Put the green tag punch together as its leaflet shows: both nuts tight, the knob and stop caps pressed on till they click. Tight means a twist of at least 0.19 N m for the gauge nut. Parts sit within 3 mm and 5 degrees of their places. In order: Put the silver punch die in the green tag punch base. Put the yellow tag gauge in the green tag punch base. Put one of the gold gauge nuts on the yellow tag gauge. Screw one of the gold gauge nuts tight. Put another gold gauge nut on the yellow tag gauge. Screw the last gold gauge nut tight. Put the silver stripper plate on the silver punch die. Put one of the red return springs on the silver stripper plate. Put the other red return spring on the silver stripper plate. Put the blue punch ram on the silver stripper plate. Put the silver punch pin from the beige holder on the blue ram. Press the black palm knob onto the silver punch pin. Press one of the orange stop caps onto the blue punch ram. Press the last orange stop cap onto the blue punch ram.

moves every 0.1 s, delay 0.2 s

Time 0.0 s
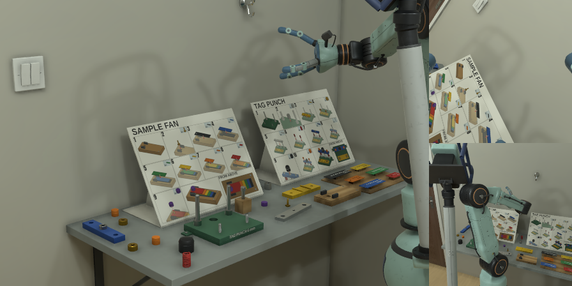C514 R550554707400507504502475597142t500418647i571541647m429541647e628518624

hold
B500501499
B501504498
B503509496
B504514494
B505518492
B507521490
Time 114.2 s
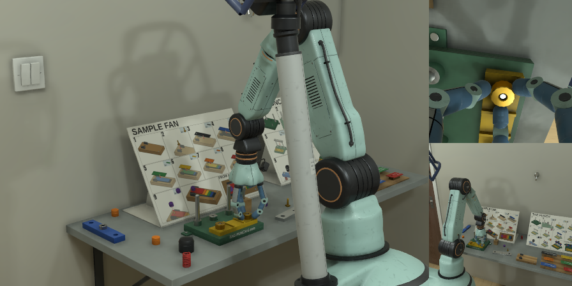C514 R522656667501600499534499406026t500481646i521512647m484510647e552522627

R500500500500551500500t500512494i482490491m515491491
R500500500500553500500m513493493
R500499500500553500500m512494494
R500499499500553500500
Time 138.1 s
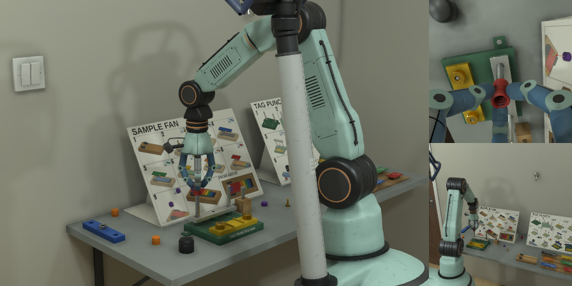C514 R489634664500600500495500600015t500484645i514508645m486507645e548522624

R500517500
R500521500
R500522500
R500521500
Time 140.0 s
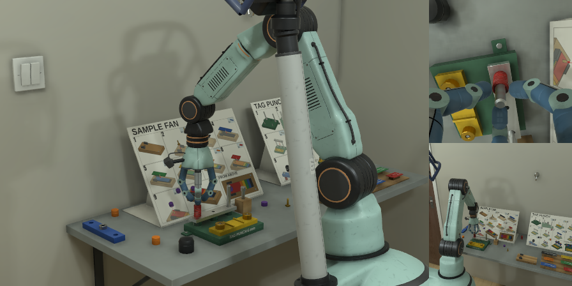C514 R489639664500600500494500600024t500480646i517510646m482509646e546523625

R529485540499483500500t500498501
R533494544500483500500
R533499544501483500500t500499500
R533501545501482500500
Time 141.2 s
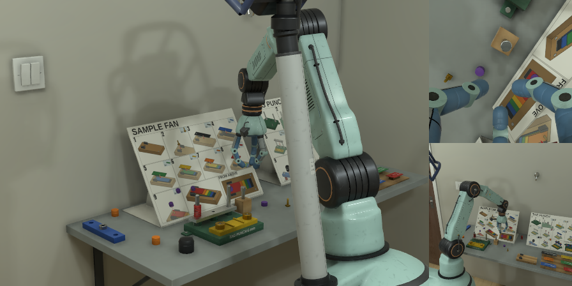C514 R531634718498600498427500568029t500477646i520511646m481511647e553530645

R532517543501482500500
R530522540501483500500
R525529535502484501500
R520534528502485501500
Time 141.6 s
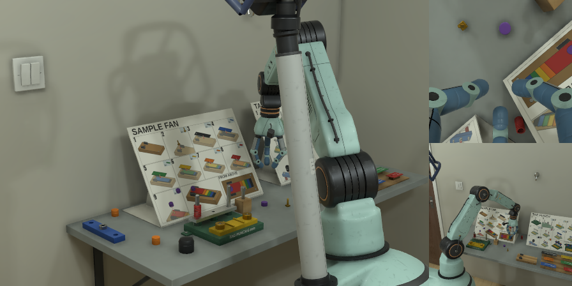C514 R545641736497600497412499547029t500477646i520511646m481511647e557539660

R512530517501488500500
R505522507501492500500
R501512502
R500504500
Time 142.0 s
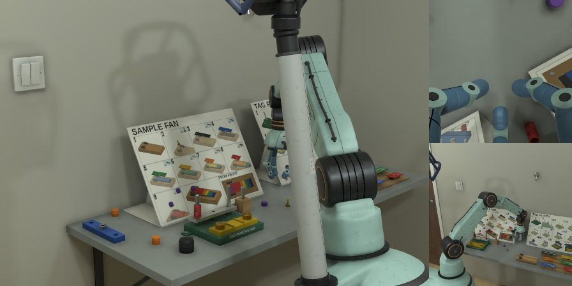C514 R551653744496600497405497530029t500477646i520511646m481511647e559548670

hold
hold
R497500506
R495500511
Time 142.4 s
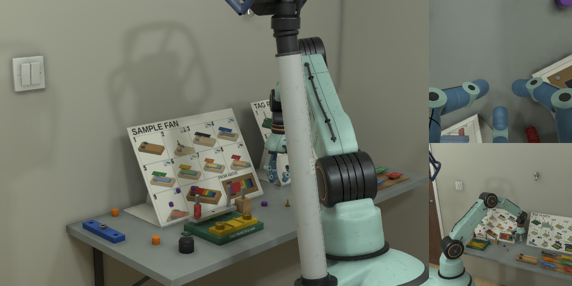C514 R551654744496600498405497530029t500477646i520511646m481511647e559548670

R494501514
R494501516
R493500516
R492500516
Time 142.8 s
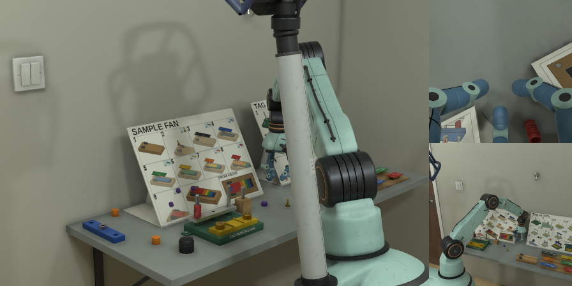C514 R549655750496600498405497530029t500477646i520511646m481511647e558552674

R492501515
R492501515
R491501515
R490500515
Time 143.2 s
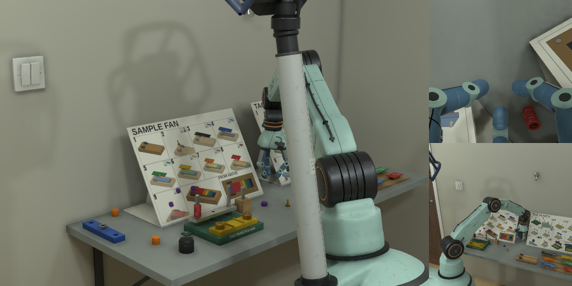C514 R546655756496600498405497530029t500477646i520511646m481511647e557559678

R490500514
R489500513
R487501511
R485501510
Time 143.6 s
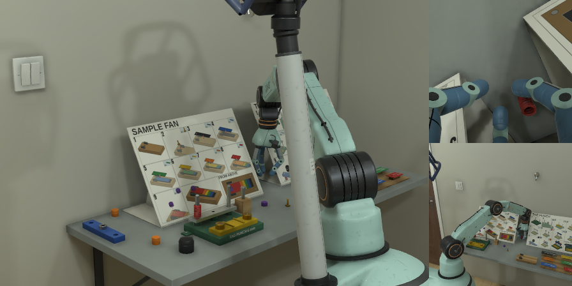C514 R541655763497600498405497530029t500477646i520511646m481511647e556566682

R485500508
R485500506
R485500504
R486501503
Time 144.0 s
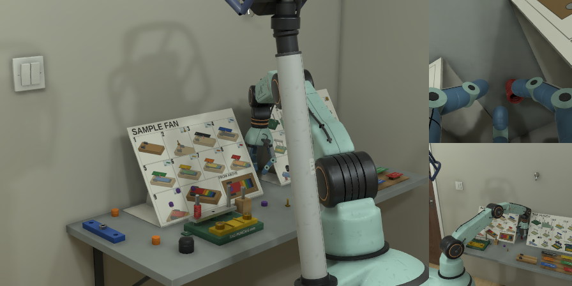C514 R535655767496600498405497530029t500477646i520511646m481511647e553572685

R492500502
hold
R500500500
hold
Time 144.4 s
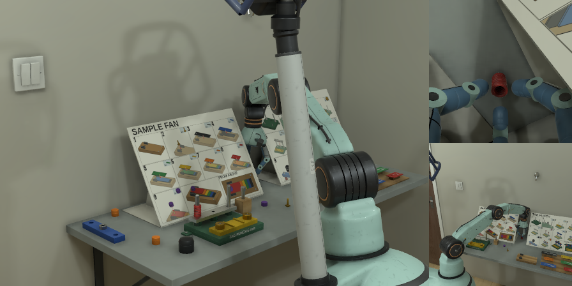C514 R531655767496600498405497530029t500477646i520511646m481511647e552575685

R500501500
R500506501
R500510501
R500512501
R500511501
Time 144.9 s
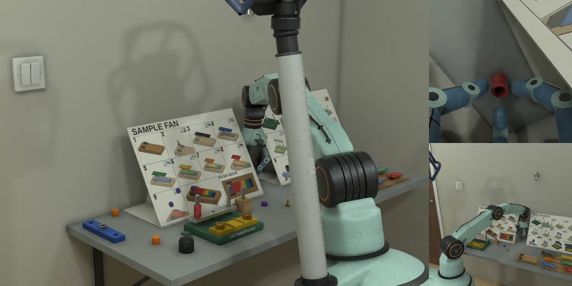C514 R531657768496600498405497530029t500477646i520511646m481511647e551576686

hold
R500502500
hold
hold
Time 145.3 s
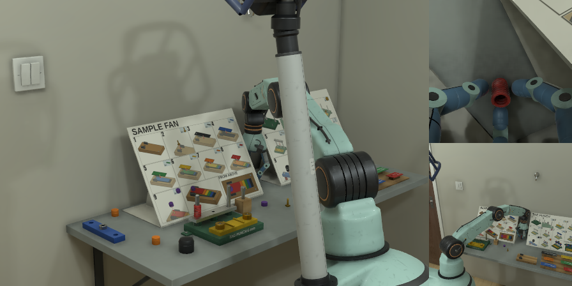C514 R531660768496600498405497530029t500477646i520511646m481511647e551578686

Rt500504500i496498500m504498500
hold
Rt500504500i496498500m504498500
Rt500504500i496498500m504497500
Rt500504500i496498500m504498500
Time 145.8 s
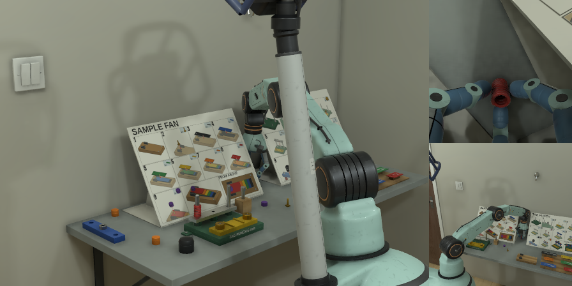C514 R531660768496600498405497530022t500481646i516510646m484509647e551578686

Rt500502500i498499500m501499500
Rt500504498i494496497m506496497
Rt500509496i488493493m512493493
Rt500512494i484490490m517491490
Ri485491491m515491491
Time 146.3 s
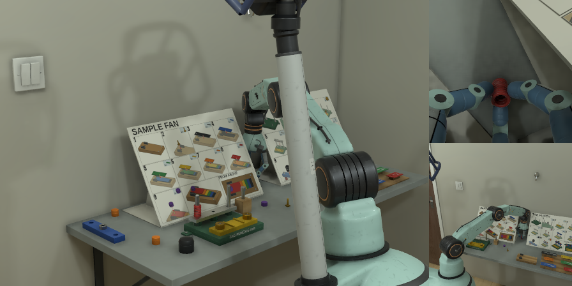C514 R531660768496600498405497530017t500483646i514508646m486508646e551578686

hold
R500498500i485493492
R501497500
R503495499
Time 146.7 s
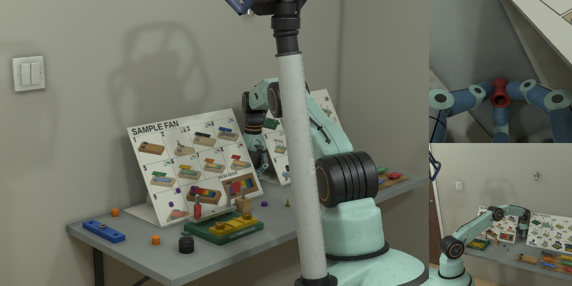C514 R531660768496600498405497530016t500484646i514507646m487508646e551578686

R506495497
R512496494
R516497492
R517498491
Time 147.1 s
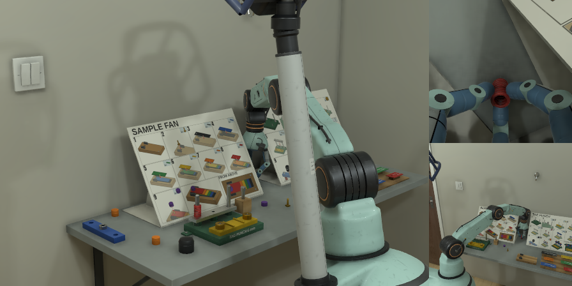C514 R534658767496600498405497530015t500484646i514508646m487508646e553574685

R516499491
R516499490
R516499488
R515499487
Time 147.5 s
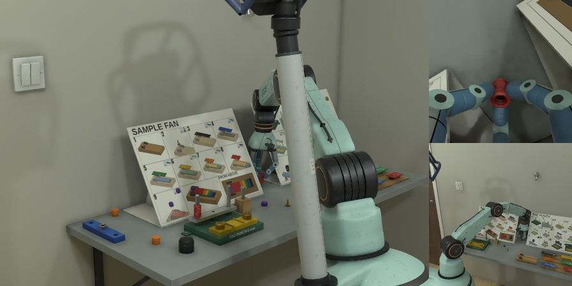C514 R541658762496600498405497530015t500484646i514508646m487508646e555566682

R513498486
R513499485
R513498485
R516496482
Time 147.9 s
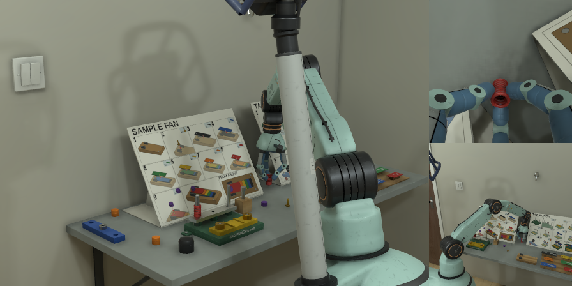C514 R547657756496600498405497530015t500484646i514508646m487508646e558559678

R520493477500499499500
R519487470500496499500
R513480463500493500500
R499474460500490500500
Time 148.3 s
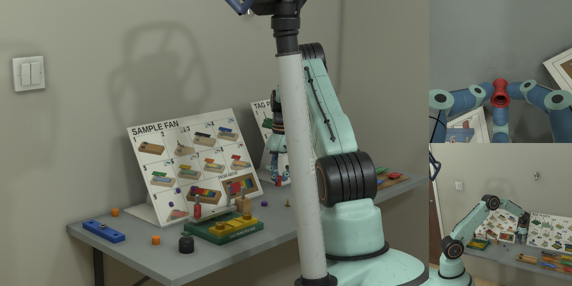C514 R555654746497600499404497527015t500484646i514508646m487508646e560548671

R487470461499488499500
R481469462499487499500
R479469463499488500500
R478471462499488500500t500511494i485493492m513490492
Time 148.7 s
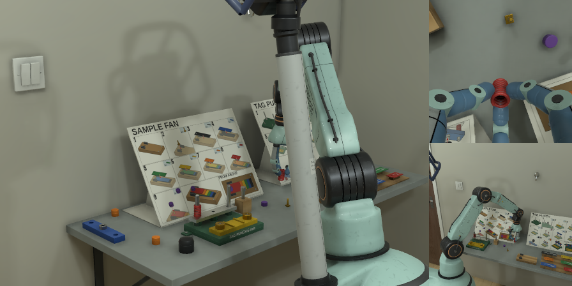C514 R551642729497600499401497511015t500484646i514508646m487508646e559534655

R476474461499487499500
R472478461500487499500
R468483462500488500500
R465489462499488500500
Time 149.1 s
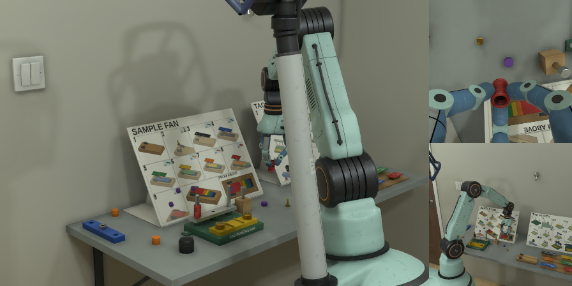C514 R540631713498600499400498492015t500484646i513508646m487507646e557525639

R463494463499487500500
R462497464499487500500
R461499465499488500500
R462501467500489501500
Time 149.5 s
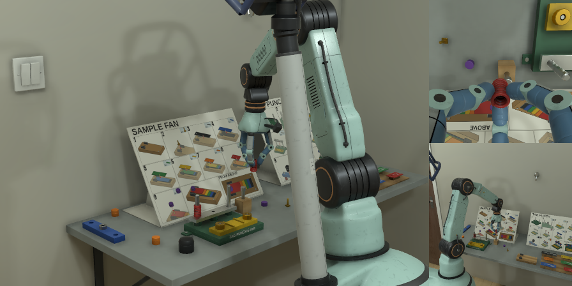C514 R525628697499600499404499474015t500484646i513508646m487507646e556522628

R466502470500490501500
R478507480
R490513491499498500500
R497510498
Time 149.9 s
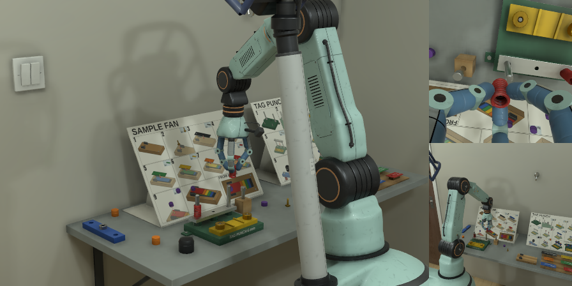C514 R511629685499600499408499461015t500484646i513508646m487507646e555521625

hold
hold
R500501500
R499503500499500500500
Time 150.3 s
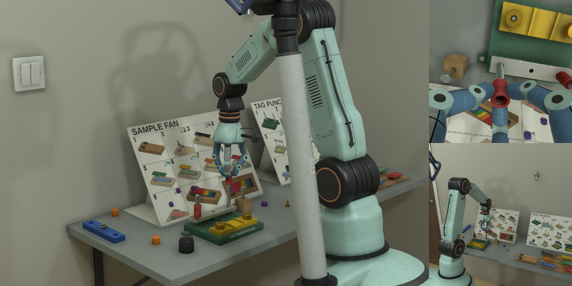C514 R510631684500600498408499461015t500484646i513508646m487507646e554521626

R499506500
R500508500
R500511500
R500513500
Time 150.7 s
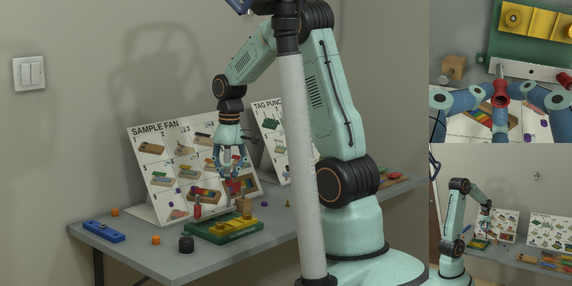C514 R510634684500600497408499461015t500484646i513508646m487507646e553522627

R500517500m514492492
R500521500
R500523500
R500521500
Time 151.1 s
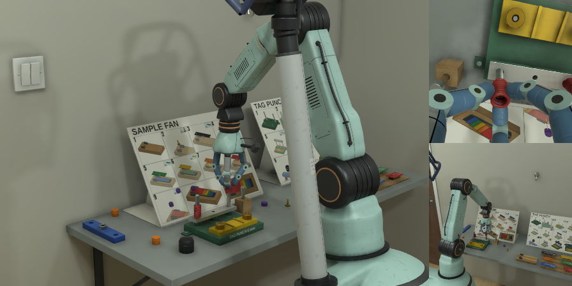C514 R510641684500600497408499461015t500484646i513508646m487508646e550524631

R500517500
R500512500
R500506500
hold
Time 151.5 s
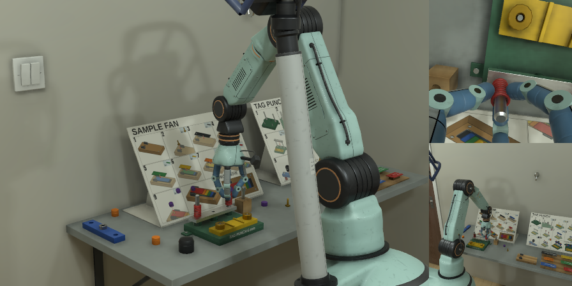C514 R510649684500600497408499461015t500484646i514508646m487508646e547526634

hold
Rt500506497i493496496m507495496
R500500500500501499500t500500499i499500500m501500500
Rt500498500i502501500m498501500
R500499500500500500500t500496500i503502500m497502500
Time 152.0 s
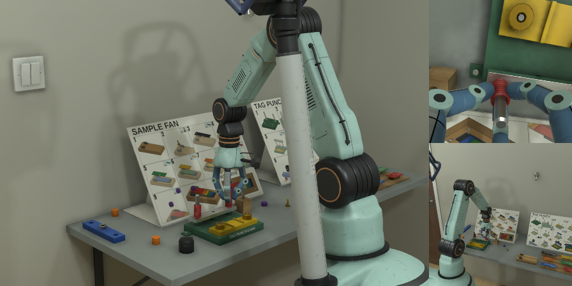C514 R510649684500600497408499461017t500483646i514508646m486508646e547526634

R500495500t500489501i509506500m490506500
R500487499t500477501i520512500m479512500
R500475500t500475500i523513500m477513500
R498466499500499500500t500483500i517510500
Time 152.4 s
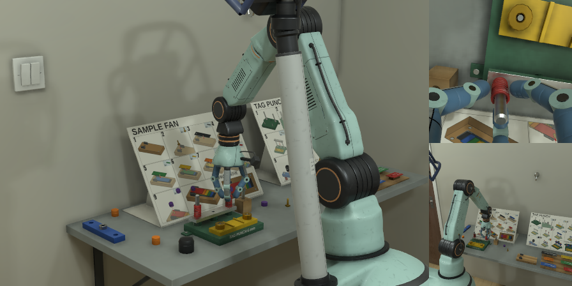C514 R510646684500600497408499461039t500471647i523514646m477513646e548525633

R484466495500498500500t500492500i509505500m491505500
R469472490500496500500
R457483487500495500500
R452493485500495500500
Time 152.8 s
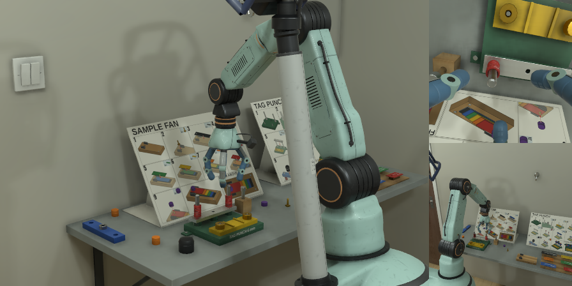C514 R503633682500600498409499458075t500454647i539523646m461523647e551523627

R450499485500495500500
R450501485500495501500
R450502485500495501500
R451503484500495501500
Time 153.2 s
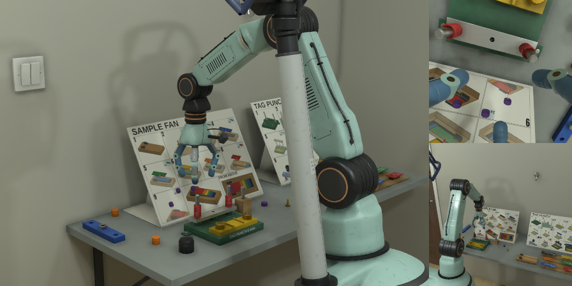C514 R482631676501600499413500451076t500454647i540523646m460523647e542526630

R449504484500495501500
R450505485500495501500
R451508485500495501500
R451510485500495501500
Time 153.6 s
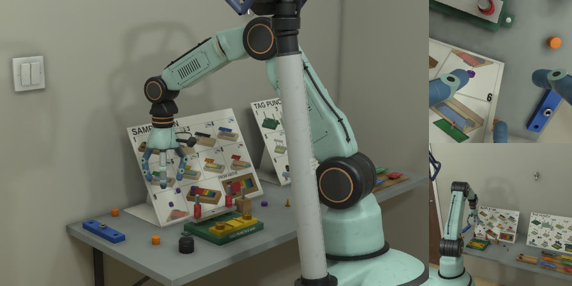C514 R460633670501600499417500445076t500454647i540523646m460523647e529533632

R452512485500495501500
R453515485500495501500
R455521486500495501500
R459526488500495501500
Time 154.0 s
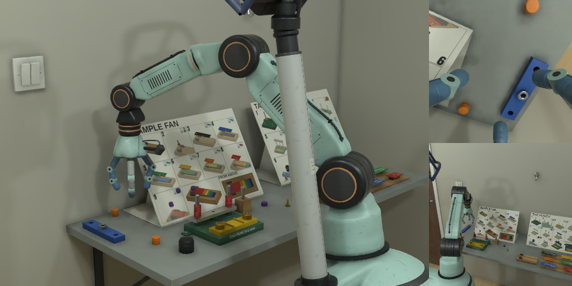C514 R439638663501600499421500439076t500454647i540523646m460523647e514545633

R467532490501495502500
R476535493501496502500
R487530497500497501500
R495522500
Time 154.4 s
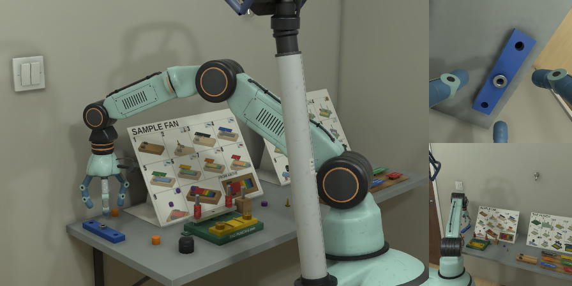C514 R424651659500600500426500433076t500454647i540523646m460523647e502560633

R500511500500499501500
R501503500
hold
hold
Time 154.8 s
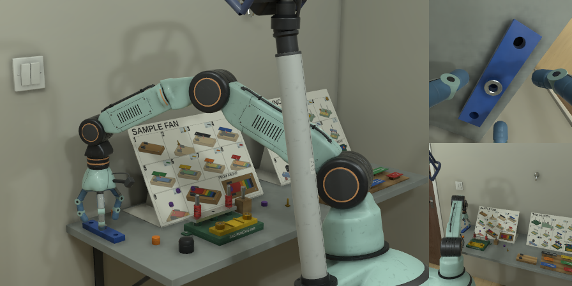C514 R423657659500600500427499432076t500454647i540523646m460523647e500563633

R499512501t500506500i495497500m505497500
R497523502t500512500i490494500m510494500
R497520502t500512500i490494500m510494500
R499511501t500512500i490494500m511494500
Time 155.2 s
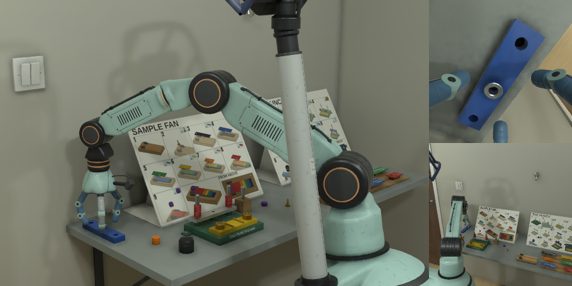C514 R422662659500600499427499432067t500459647i536521646m464521647e499565634

R501504500t500513500i490494500m511494500
Rt500501500i490494500m511494500
Rt500503499i499499500m505496500
Rt500507497i496496497m504495497
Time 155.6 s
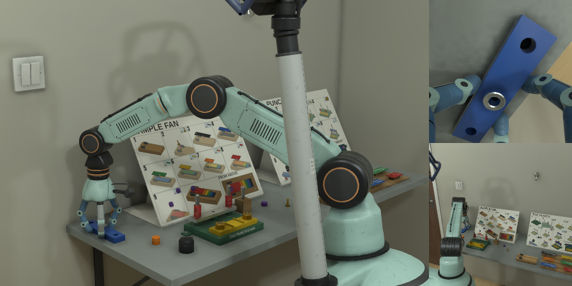C514 R422664660500600500427499432046t500468648i526517647m475517648e498567634

R500501500t500513496i494494496m505494496
Rt500515495i490491495m508491494
Ri492491496
Rt500513496m507491496
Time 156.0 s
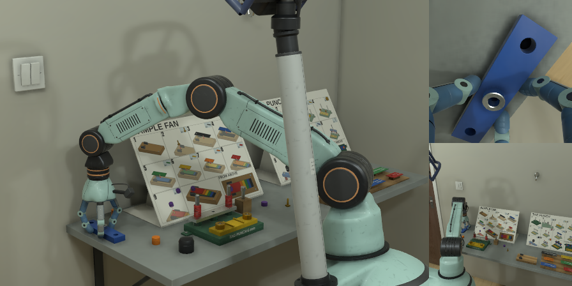C514 R422665659500600500427500432042t500468647i523516646m477515646e498567634

Ri495491497m506491497
Rm505491497
Ri492493496m509493496
R500499500
R500493500
R500485500500502500500m506492497
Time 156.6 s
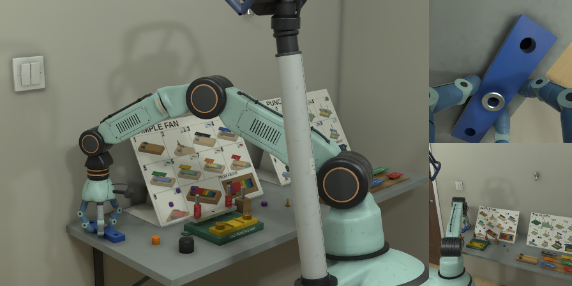C514 R422665659500600500427500432039t500468647i521515645m480515645e498567634

R501471500500508500500
R502459500500514500500
R503451500499518499500i495492498m504491497
R505448501499520499500
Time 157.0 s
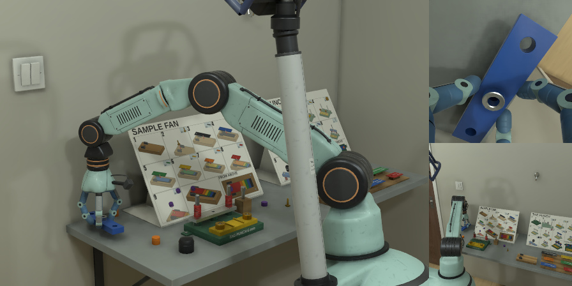C514 R422653659499600500420499441038t500468647i520515644m481516645e501562633

R509446503499521499500
R514448503500521499500
R522452505500521499500
R531460507499521499500i496491497m504490497
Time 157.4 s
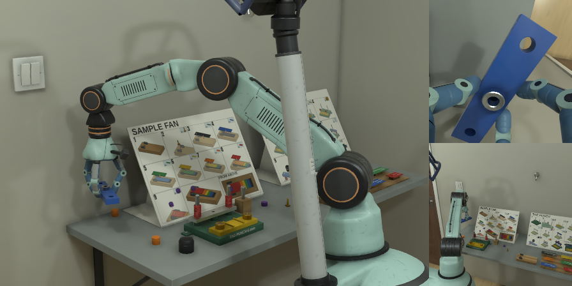C514 R426631660500600499405500468038t500468647i520515645m481515645e507553632

R541475510499520499500
R548490512499520499500
R551498512500521499500i494493497m506493497
R551501512500521498500
